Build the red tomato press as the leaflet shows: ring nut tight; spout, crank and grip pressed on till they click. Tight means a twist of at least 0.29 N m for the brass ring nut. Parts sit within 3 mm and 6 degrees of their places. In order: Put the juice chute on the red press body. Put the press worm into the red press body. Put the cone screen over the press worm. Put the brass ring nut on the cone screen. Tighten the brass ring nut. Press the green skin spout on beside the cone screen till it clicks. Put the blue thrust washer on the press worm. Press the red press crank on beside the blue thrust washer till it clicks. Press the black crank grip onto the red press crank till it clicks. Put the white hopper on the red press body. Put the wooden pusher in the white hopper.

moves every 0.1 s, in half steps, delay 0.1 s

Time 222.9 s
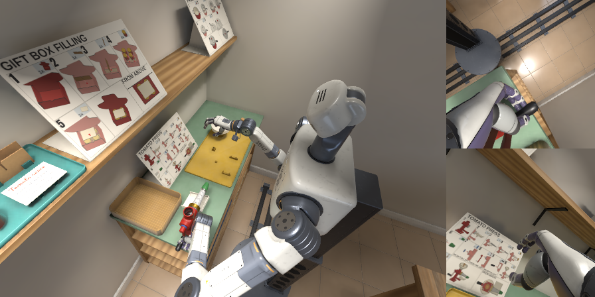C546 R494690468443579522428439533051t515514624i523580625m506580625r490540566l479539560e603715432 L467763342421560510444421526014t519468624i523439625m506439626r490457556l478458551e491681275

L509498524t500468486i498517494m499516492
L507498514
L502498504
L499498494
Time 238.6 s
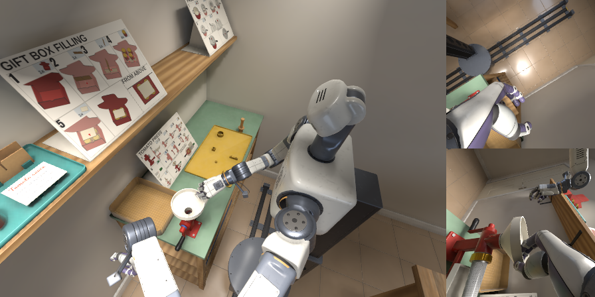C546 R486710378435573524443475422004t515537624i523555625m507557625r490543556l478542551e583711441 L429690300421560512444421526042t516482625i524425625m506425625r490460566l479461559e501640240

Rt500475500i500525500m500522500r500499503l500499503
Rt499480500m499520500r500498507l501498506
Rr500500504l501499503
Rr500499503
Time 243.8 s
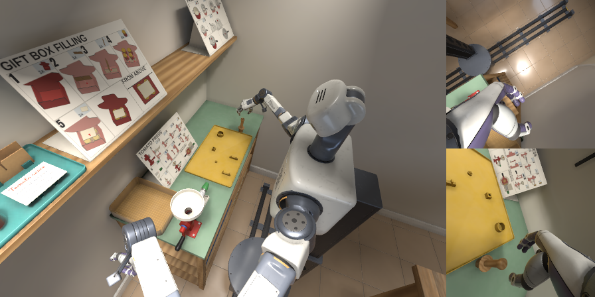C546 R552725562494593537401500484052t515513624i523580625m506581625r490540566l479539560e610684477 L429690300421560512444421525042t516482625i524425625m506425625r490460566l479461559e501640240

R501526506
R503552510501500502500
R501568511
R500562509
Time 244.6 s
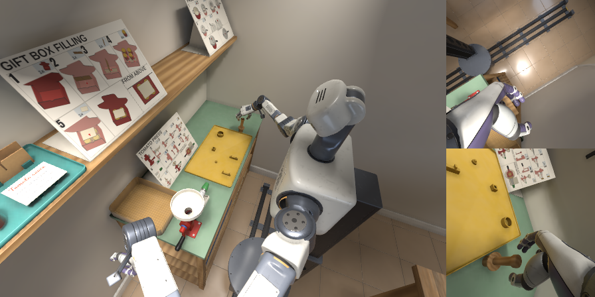C546 R553741565493593537401499484052t515513624i523580625m506581625r490540566l479539560e603684478 L429690300421560512444421526042t516482625i524425625m506425625r490460566l479461559e501640240

R501508502
hold
R500500500
hold
hold
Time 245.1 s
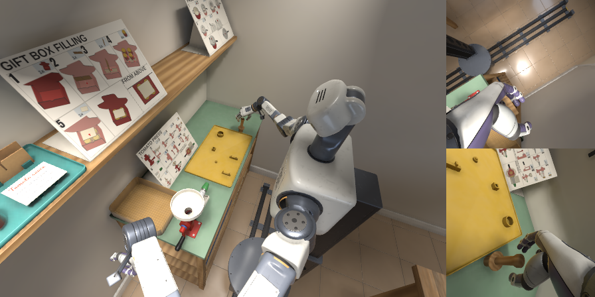C546 R553742565494593537401499484052t515513624i523580625m506581625r490540566l479539560e603684478 L429690300421560512444421526042t516482625i524425625m506425625r490460566l479461559e501640240

Rt500505500i500495500m500495500
hold
Rt500505500m500495500
Rt500504500i500496500m500495500
Rt500504500i500496500m500495500
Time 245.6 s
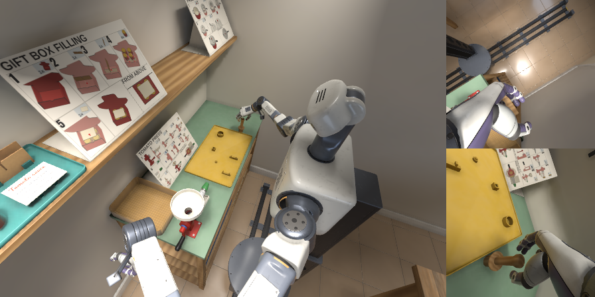C546 R553742565494593537401499484042t515518624i523575625m506575625r490540566l479539560e603684478 L429690300421560512444421526042t516482625i524425625m506425625r490460566l479461559e501640240

Rt500504500i500496500m500495500
Rt500504500i500496500m500495500
Rt500504500i500496500m500495500
Rt500505500i500496500m500495500
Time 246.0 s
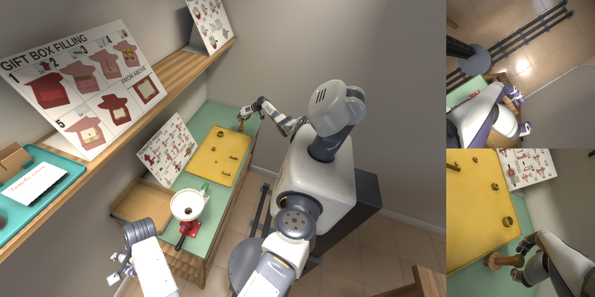C546 R553742565494593537401499484031t515523625i523570625m506568625r490540566l479539560e603684478 L429690300421560512444421526042t516482625i524425625m506425625r490460566l479461559e501640240

Rt500505500i500496500m500495500
Rt500505500i500496500m500495500
Rt500500499i500496500m500499500
Ri500496500m500500499
Rt500503499i501500500m500498499
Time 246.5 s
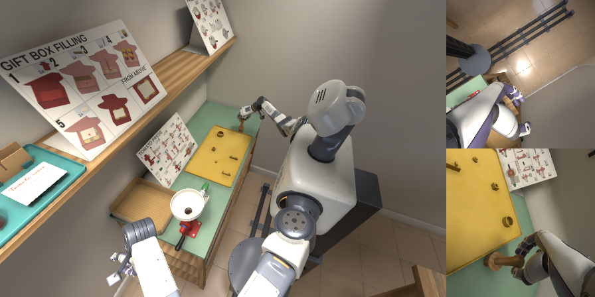C546 R552742565494593537401499484025t515525625i524565625m506565626r490540566l479539560e603684478 L429690300421560512444421526042t516482625i524425625m506425625r490460566l479461559e501640240

Rt501511498i500499499m500495498r500500499l500500499
Rt501516497i499496499m500492498r500500497l500500497
R500492500t501516496i499494498l501500497
R500478500t501514497m499491497r500500497
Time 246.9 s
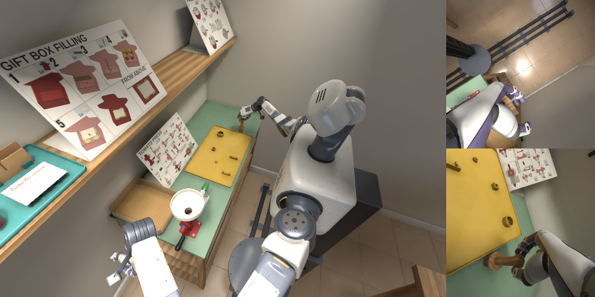C546 R553742565494593537401499484023t515527624i524566625m507565626r490540564l479539558e603684478 L429690300421560512444421526042t516482625i524425625m506425625r490460566l479461559e501640240

R500460500i499493498r500500497l501501497
R501446497498500501500
R497430488497496504500t501515496m500491496r500500497
R491414471495488509500t501516495r500500497l500500498
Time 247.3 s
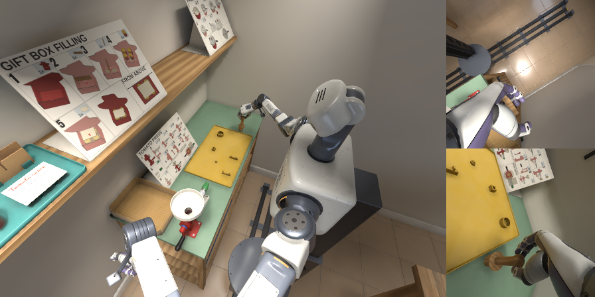C546 R553735564493593537401499484022t515527624i524565625m506564626r490540561l479540555e607684478 L429690300421560512444421526042t516482625i524425625m506425625r490460566l479461559e501640240

R485402456495480513500l500500498
R485396445493476517500r500501497l500500498
R484394443493474519500
R482394444492474520500
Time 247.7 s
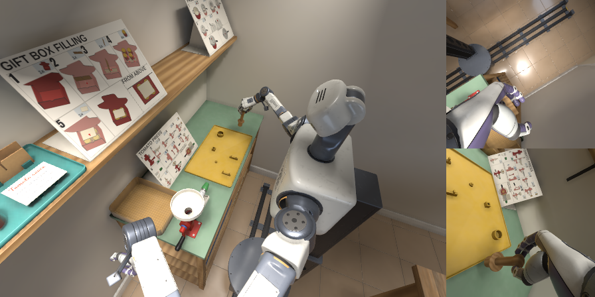C546 R549716556481593532404490472022t515527624i524565625m506565625r491540558l479540553e612683477 L429690300421560512444421526042t516482625i524425625m506425625r490460566l479461559e501640240

R482394444492474520500t501516496m499490496r499501499l500501499
R480394445491476518500
R481396442493476517500
R479398439493474517500r500501499l500501499
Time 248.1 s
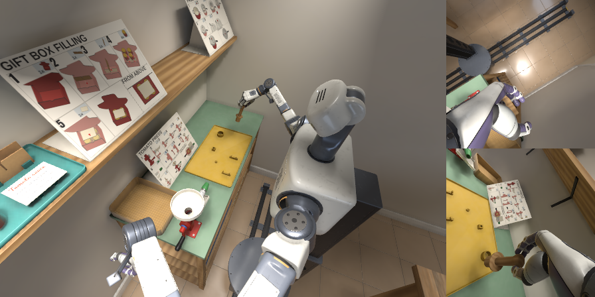C546 R545696545465591524412478458022t515527624i524565625m506564625r490541557l479541552e614682478 L429690300421560512444421526042t516482625i524425625m506425625r490460566l479461559e501640240

R477402433493472517500
R472408429493472517500
R470414424492474515500
R468422415494474514500
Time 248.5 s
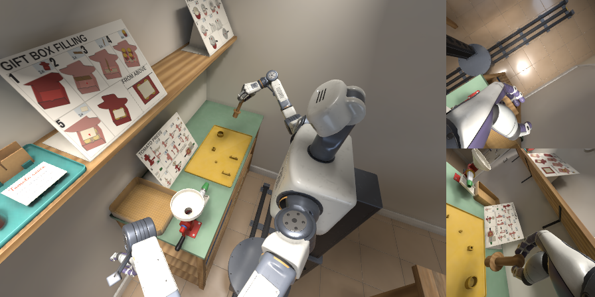C546 R540677532453587513424467444022t515527624i524565625m506564625r490542556l478542551e611680479 L429690300421560512444421526042t516482625i524425625m506425625r490460566l479461559e501640240

R466430407493474512500
R465440404494474512500
R461450401495474509500e496500500
R459460396496474506500t500515496i499493498r500501500e501500497
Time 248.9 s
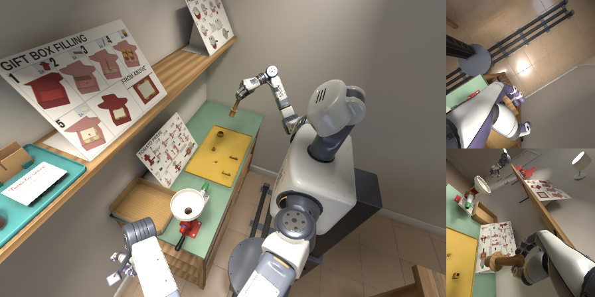C546 R533664514445583502437459434022t515527624i524565625m506564625r490542556l478542551e608682479 L429690300421560512444421526042t516482625i524425625m506425625r490460566l479461559e501640240

R459470391495476504500e496506495
R458480389495478504500e482516491
R456488390497478504500
R452492388499478503500
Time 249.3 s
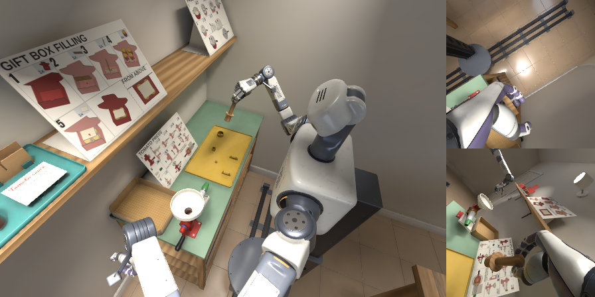C546 R525659492443582492449457426022t515527624i524565625m506564625r490543556l478542551e606683478 L429690300421560512444421526042t516482625i524425625m506425625r490460566l479461559e501640240

R464496411499484503500
R480498450
R496500487498496501500
hold
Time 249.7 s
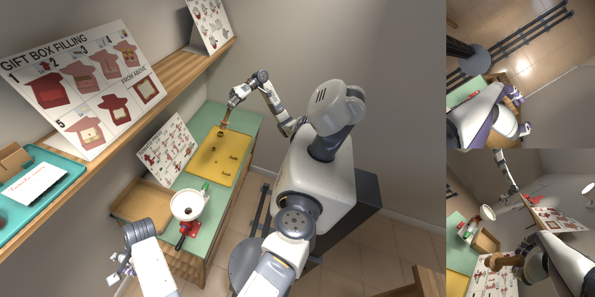C546 R519658478444581487456456422022t515527624i524564625m506564625r490543556l478542551e604685477 L429690300421560512444421525042t516482625i524425625m506425625r490460566l479461559e501640240

hold
hold
hold
R484500457500494500500
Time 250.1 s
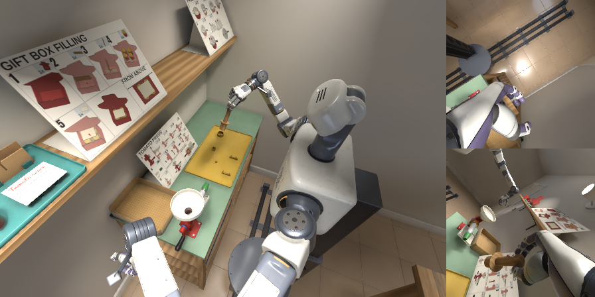C546 R520658478444581486457456421022t515527624i524564625m506564625r490543556l478542551e603685477 L429690300421560512444421526042t516482625i524425625m506425625r490460566l479461559e501640240

R466500416500486500500
R455500388500480500500
R453498385498480501500
R454498387499480503500
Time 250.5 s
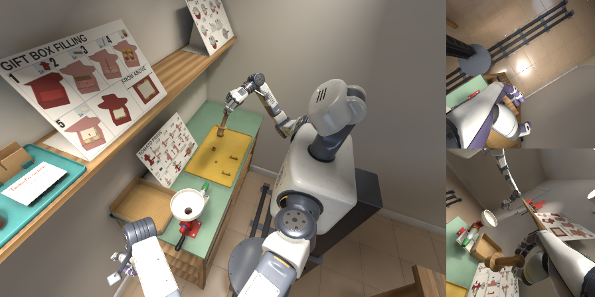C546 R513658463445582481464456418022t515527624i524564625m506564625r490543556l478542551e598686476 L429690300421560512444421526042t516482625i524425625m506425625r490460566l479461559e501640240

R456498386499480503500
R457500388500480500500
R455500388500480500500
R454500387498480501500
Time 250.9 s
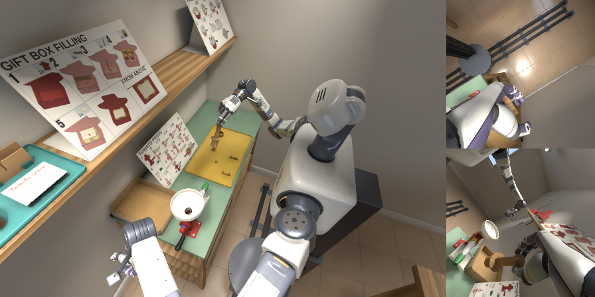C546 R505658441448582474475456413022t515527624i524564625m506564625r490543556l478542551e586687475 L429690300421560512444421526042t516482625i524425625m506425625r490460566l479461559e501640240

R454500387499480503500
R454502387503480501500
R453504385505480502500e408502462
R455510384509480500500e406500457
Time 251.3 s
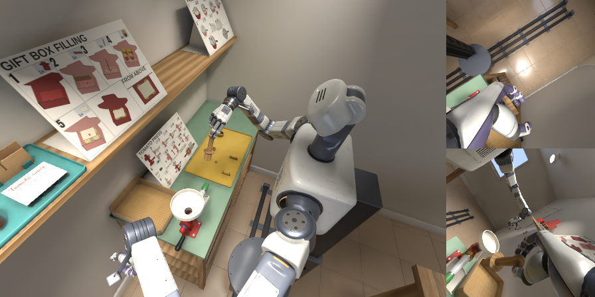C546 R496658419452582468487457410022t515527624i524564625m506564625r490543556l478542551e570687470 L429690300421560512444421526042t516482625i524425625m506425625r490460566l479461559e501640240

R455516384513482500500e407494454
R454520387520482499500e407486454
R454524387523482498500
R456530386528482498500t499515496m501489495
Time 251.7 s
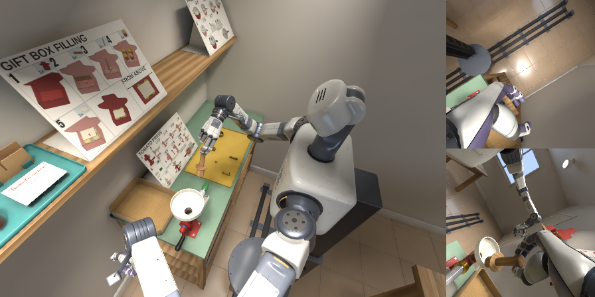C546 R488662397457585471498467406022t515527624i524564625m506564625r490543556l478542551e552685461 L429690300421560512444421526042t516482625i524425625m506425625r490460566l479461559e501640240

R457534388530482499500
R459538387533482500500
R459538391533484500500e420446445
R466546410527486500500e439454456
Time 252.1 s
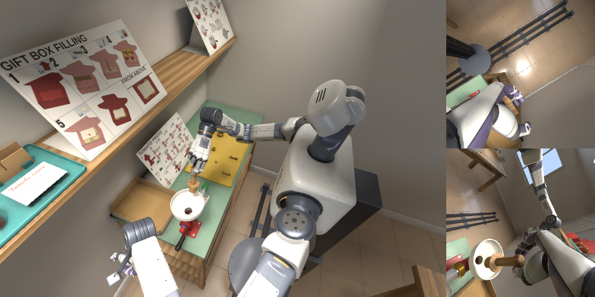C546 R480668376461591484510487401022t514527624i524564625m507564625r490543556l478542551e535677450 L429690300421560512444421526042t516482625i524425625m506425625r490460566l479461559e501640240

R473552435521490501500
R485558465512494501500
R494554487t502516496m499490496
R499544498
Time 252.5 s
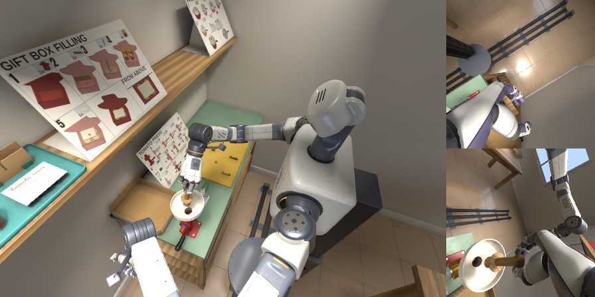C546 R475678365462592493516500401022t514527624i524564625m507564625r490543556l478542551e531676445 L429690300421560512444421525042t516482625i524425625m506425625r490460566l479461559e501640240

R501532502
R500514500
hold
hold
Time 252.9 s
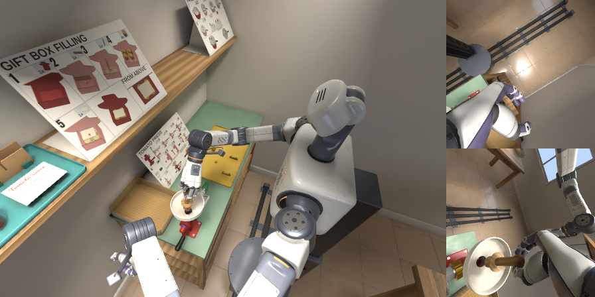C546 R475684365462592493516499401022t515527624i524564625m507564625r490543556l478542551e532678445 L429690300421560512444421526042t516482625i524425625m506425625r490460566l479461559e501640240

hold
hold
R498504501502500495500
R494508501504500489500
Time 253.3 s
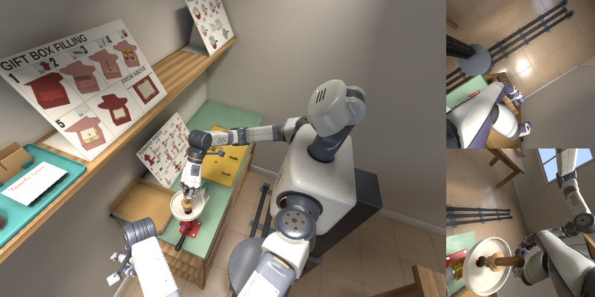C546 R475684365462592494516499401022t515527624i524564625m507564625r490543556l478542551e532678445 L429690300421560512444421526042t516482625i524425625m506425625r490460566l479461559e501640240

R493518499504500489500
R497524499
R500530500
R501528502
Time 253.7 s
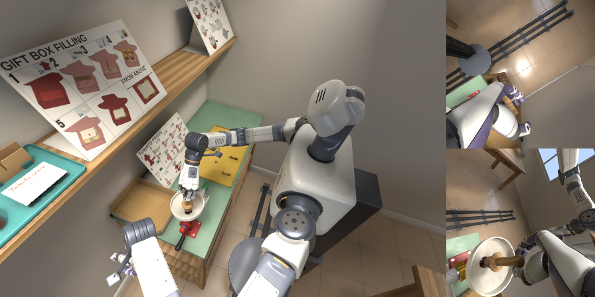C546 R474688365467594495516500401022t515527624i524564625m507564625r490543556l478542551e532678444 L429690300421560512444421525042t516482625i524425625m506425625r490460566l479461559e501640240

R501526502
R500520500
R500518500
R500518500
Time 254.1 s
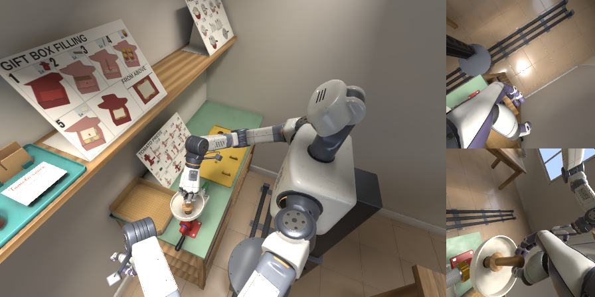C546 R474693365467594495516500401022t515527624i524564625m507564625r490543556l478542551e534680444 L429690300421560512444421526042t516482625i524425625m506425625r490460566l479461559e501640240

R500518500
R500516500
R500520500
R500522500
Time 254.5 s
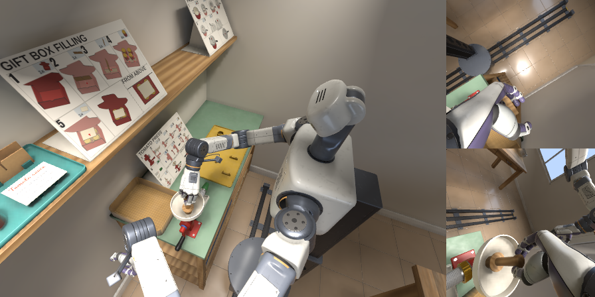C546 R474696365467594495516500401022t515527624i524564625m507564625r490543556l478542551e535682444 L429690300421560512444421526042t516482625i524425625m506425625r490460566l479461559e501640240

R500526500
R500524500t503516496
R502524499
R502522499
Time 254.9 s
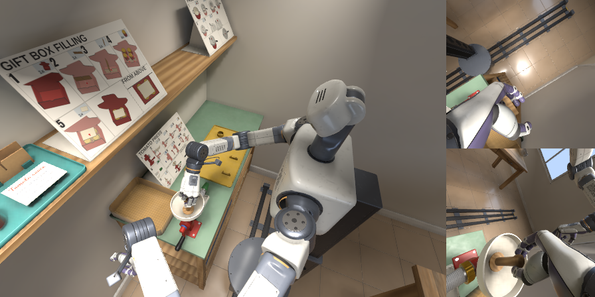C546 R474701365467594495516500401022t516527625i524564625m507564625r490543556l478542551e537684444 L429690300421560512444421526042t516482625i524425625m506425625r490460566l479461559e501640240

R500516500
hold
R500508500
hold
